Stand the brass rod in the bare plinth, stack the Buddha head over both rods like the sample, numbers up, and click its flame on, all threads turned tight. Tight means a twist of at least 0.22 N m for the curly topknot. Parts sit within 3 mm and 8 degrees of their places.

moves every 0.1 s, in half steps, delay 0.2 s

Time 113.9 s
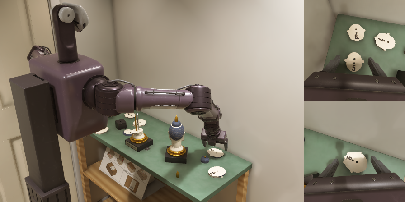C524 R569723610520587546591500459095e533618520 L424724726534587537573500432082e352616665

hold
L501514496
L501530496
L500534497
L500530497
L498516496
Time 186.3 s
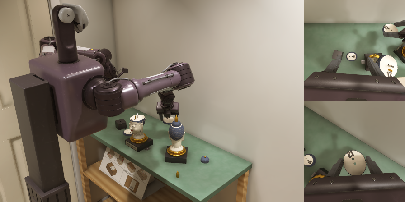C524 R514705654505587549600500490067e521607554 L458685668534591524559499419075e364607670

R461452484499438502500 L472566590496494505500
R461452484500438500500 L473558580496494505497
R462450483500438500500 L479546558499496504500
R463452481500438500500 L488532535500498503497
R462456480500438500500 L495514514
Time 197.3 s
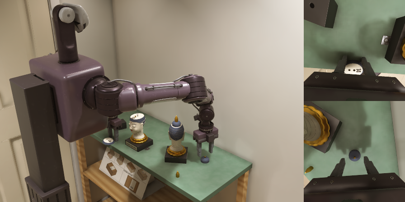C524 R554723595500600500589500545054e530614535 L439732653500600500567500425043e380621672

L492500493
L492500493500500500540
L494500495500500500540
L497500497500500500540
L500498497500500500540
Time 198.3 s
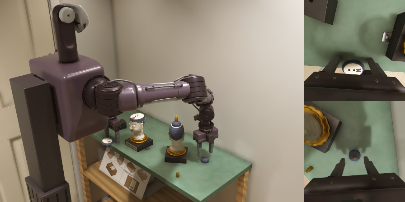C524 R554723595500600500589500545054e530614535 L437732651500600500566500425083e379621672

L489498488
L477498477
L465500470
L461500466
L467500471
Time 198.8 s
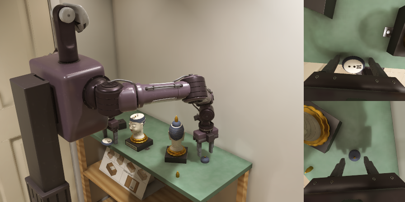C524 R554723595500600500589500545054e530614535 L434732649500600500567500425084e377621672

L477500480
L489502488
L497504495
L500504500
L502502501
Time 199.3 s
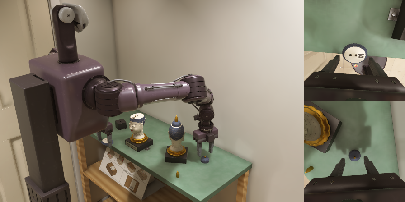C524 R554723595500600500589500545054e530614535 L428733643500600500567500425084e372622671

hold
hold
L498498499500500500497
hold
hold
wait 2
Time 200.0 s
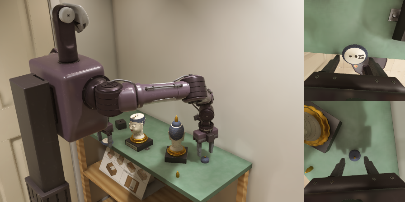C524 R554723595500600500589500545054e530614535 L428733644500600500567500425084e373622671

L500498497501500498497
hold
L498500499500500500497
hold
L498498499500500500497
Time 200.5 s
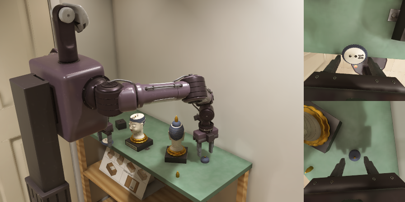C524 R554723595500600500589500545054e530614535 L428733643500600500567500425075e372622671

hold
L498498499500500500497
hold
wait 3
L500478497500496500500
L501456498500492500500
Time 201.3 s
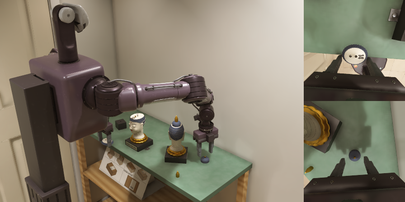C524 R554723595500600500589500545054e530614535 L428733644500600500567500425071e372622671

L507432498500482500500
L514414493500470500500e500466503
L525400493500456500500
R500500497 L533392492502444501500
Re498506506 L538388490502438501500e537444506
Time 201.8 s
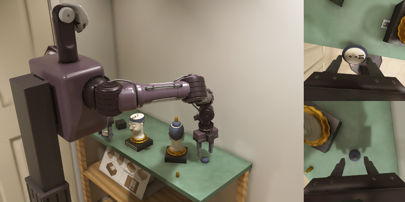C524 R554723595500600500589500545054e530614535 L430719643500600500576499435071e369617671

L542390489499436502500e548416502
L554396486499432502500e558402497
Re498498509 L565406483500428500500e571396485
L584428480500426500500e589408477
L598454479499426502500e603442476
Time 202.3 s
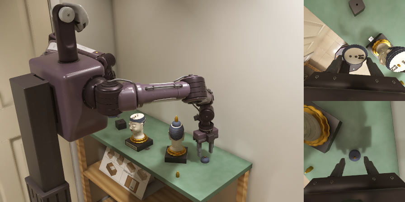C524 R554723595500600500589500545054e530615535 L441690641500600500599500489071e378599672

L602482477499434502500e608480477
L598500476500444500500
L578510480501456498500
L552516487500468497500
L528520492500482497500
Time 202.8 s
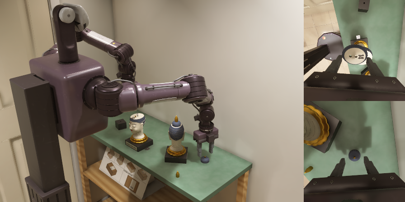C524 R554723594500600500589500545054e530614535 L467680636499600500586501550071e404586665

L511522496500492500500
L503516500
hold
hold
hold
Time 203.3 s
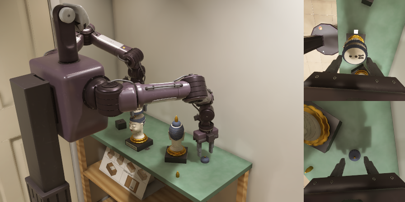C524 R554723594500600500589500545054e530614535 L476685634499600500577501564071e413589663

hold
hold
L496498499
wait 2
L497502500
L497508500
L497516500
L498520499
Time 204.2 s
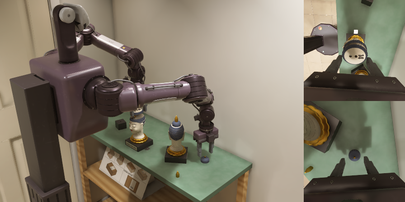C524 R554723594500600500589500545054e530614535 L476685634500600500577500564071e413590663

L498512499
hold
hold
R498510499 L498500499
R498522499 L498502499
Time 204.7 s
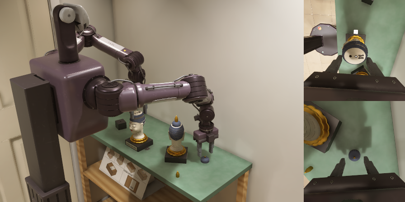C524 R554723594500600500589500545054e530614535 L476689634499600500577500564071e414592664

R498530499 L497506500
R500530500 L497508500
R497528500 L497506500
R498520499
R497512497
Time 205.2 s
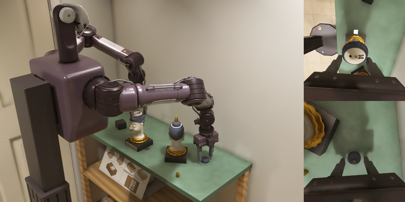C524 R554729595500600500589500545054e529618537 L476690634499600500577500564071e414592664

hold
hold
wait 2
R497496500500502500497
hold
R497498497500500500500
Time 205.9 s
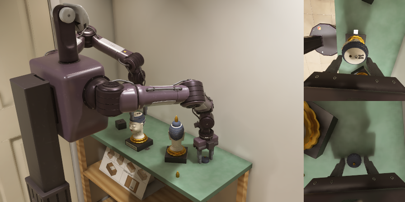C524 R554732594500600500589500545054e529620538 L475691634500600500577500564071e414593664

hold
R498498499500500500497
hold
R496498499500500500497
hold
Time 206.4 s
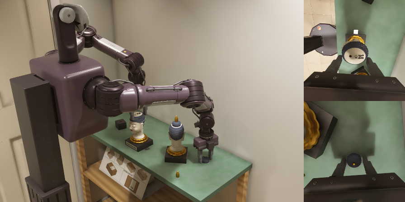C524 R554732595500600500590500544048e529620538 L476691634500600500577500564071e414593664

R498498499500500500497
hold
R497498497500500500497
hold
R498498499501500498497
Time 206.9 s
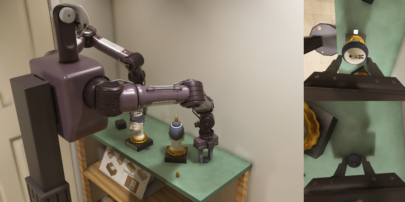C524 R554732595499600500590501544040e529620538 L476691634500600500577500564071e414593664

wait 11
R497498500
hold
hold
R496498499
hold
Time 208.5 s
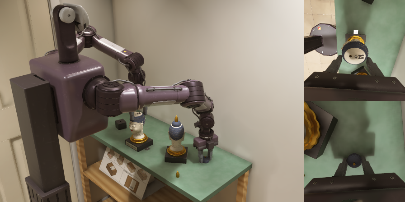C524 R554732595500600500590500544040e529620537 L476691634500600500577500564071e414593664

R497498500500500500490 L498500499501500498514
R498498499500500500490
R498498499500500500490
hold
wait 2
R497494497 L497494500
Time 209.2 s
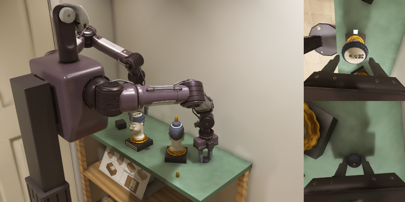C524 R554732595500600500590500544040e529620538 L476691634500600500577500564085e414593664

R496474499498498499500 L497474500
R496450499500494500500 L492454503500502500500e490474496
R489422504500484500500 L468448528503514503500e470466501
R482400505500474500500 L441456555506528505500e446454504
R473384513500466500500 L419476578510540506500e432456505
R467376516500460500500 L409496593513546506500e423476510
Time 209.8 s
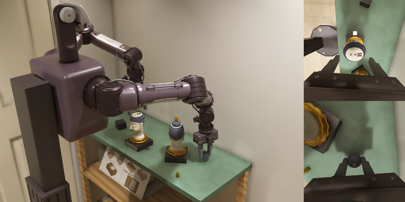C524 R553722595500600500587500550040e530613535 L473683637499600502580500560085e410587664

R463376518499456502500 L405514597513548506500e415502516
R463376518499454502500 L407526597516548506500e413522517
R459378520497452500500 L411538593517550504500
R451384523498450499500 L417546587517550502500e400558514
R431404533500446500500 L422556583516548500500e390588510
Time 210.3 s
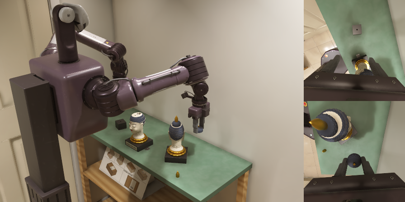C524 R545689600500600501562499579040e529593531 L449683661497599514598500522085e386584667

R411428544499442502500e460438542 L423566582517548499500e382602493
R397466554499444502500e457454558 L427566577515546498500e385594477
R389498557500448500500e462482565 L433560571515540498500e400572463
R388520556500452500500e467502569 L450548555513530498500e430544465
R392528554502454501500e464508572 L470532535508520497500
